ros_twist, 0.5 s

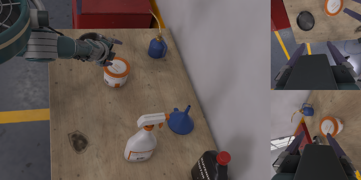R 511 21 196, 51 57 -64, -43 -48 -77, 80. L 380 170 317, 0 0 -100, 0 -100 0, 80. Camera 307 -770 991, 24 59 -77, 97 -20 16

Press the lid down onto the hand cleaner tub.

right_twist: {linear: {x: 0.000, y: 0.000, z: 0.000}, angular: {x: 0.00, y: 0.00, z: 0.00}}
right_gripper: {position: 0.080}
left_twist: {linear: {x: 0.000, y: 0.000, z: 0.000}, angular: {x: 0.00, y: 0.00, z: 0.00}}
left_gripper: {position: 0.080}
